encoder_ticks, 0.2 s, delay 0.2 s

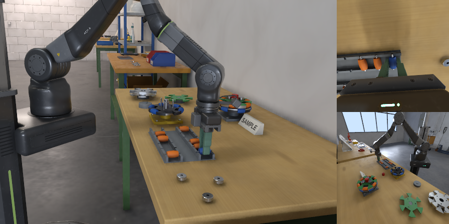R joints 71 58 69 0 53 -31, 194 -587 28, 0 0 -100, -64 -77 0, 21. Torso joints 480. Base. Camera -584 -1010 388, 78 56 -27, 59 -80 3
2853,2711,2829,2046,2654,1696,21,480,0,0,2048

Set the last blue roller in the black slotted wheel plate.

2824,2646,2877,2046,2671,1726,16,480,0,0,2048
